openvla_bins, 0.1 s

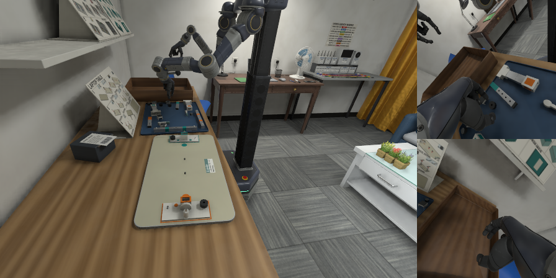R -247 -609 1464, -5 86 51, -100 -6 0, 42, tips 14 18 124, 24 75 126, 7 75 126, -10 40 66, -22 39 59. L -250 -287 1255, -6 86 50, -20 49 -85, 20, tips 15 -23 124, 15 -71 125, 6 -43 74, -10 -40 66, -22 -39 59. Base. Camera 1298, 5 -86 -51

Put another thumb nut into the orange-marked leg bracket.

128 128 128 128 128 128 113 128 128 128 128 128 128 128 128 128 128 128 128 128 128 128 122 127 142 128 126 127 52 128 128 128 128 128 128 128 128 128 128 128 128 128 128 128 128 128 128
